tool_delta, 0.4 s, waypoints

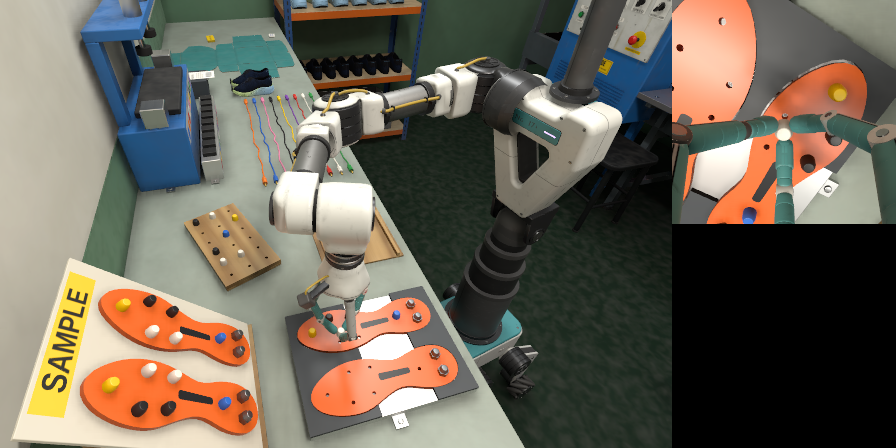R 20 625 388, 0 100 0, -27 0 96, 11, tips 0 -12 199, 11 6 199, -10 6 199. Base. Camera 1529, 1 67 74, 100 -2 0

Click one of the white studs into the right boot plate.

R501501505500500500489t500507498i489494495m510493496 B500500500
